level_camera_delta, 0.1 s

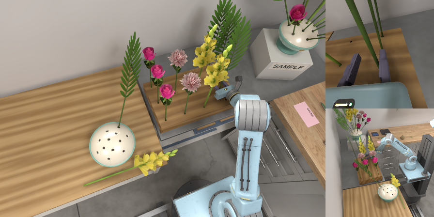R 371 872 533, -41 25 88, 91 1 42, 41. Base. Camera 1793, 6 92 39, 100 -7 0

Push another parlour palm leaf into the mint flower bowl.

R500499499500500500466 B500500500
